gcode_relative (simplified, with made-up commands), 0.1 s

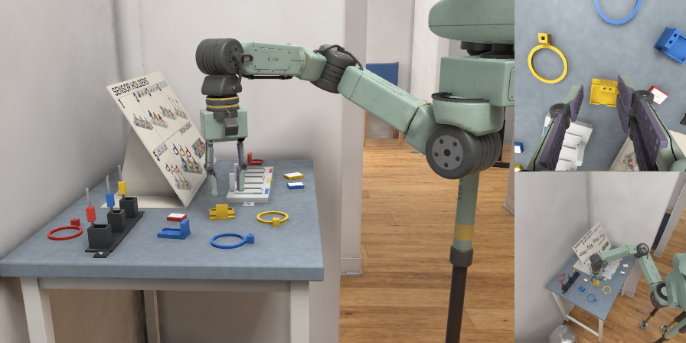R 691 -91 77, -1 0 -100, 100 0 -1, 42. Base. Camera 868 892 369, -23 -94 -26, -97 24 -2

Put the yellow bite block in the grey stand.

G91 G1 X2.0 Y-0.7 Z-3.0 A-0.4 B-0.2 C-1.8 S42.1
